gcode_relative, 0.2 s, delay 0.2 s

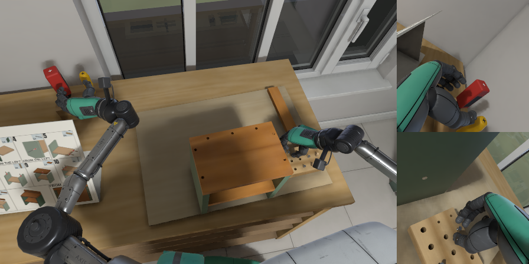R 505 -101 61, 0 0 -100, 60 80 0, 16, tips 15 31 124, 24 62 125, 6 63 125, -10 40 66, -21 39 59. L 569 593 233, 81 53 -24, 55 -83 0, 54, tips 15 -12 124, 21 -81 126, 4 -82 126, -13 -82 122, -28 -84 110. Base. Camera 78 174 880, 50 4 -87, 9 -100 1

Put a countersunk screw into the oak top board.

T1 G91 G1 X0.0 Y0.0 Z0.0 A0.0 B0.0 C0.0 S7.0
T1 M100 (thumb) 0.1 3.7 0.0
T1 M100 (index) 0.0 -3.2 0.0
T1 M100 (middle) 0.0 -3.8 0.0
T2 G91 G1 X0.0 Y0.0 Z0.0 A0.0 B0.0 C0.0 S54.0
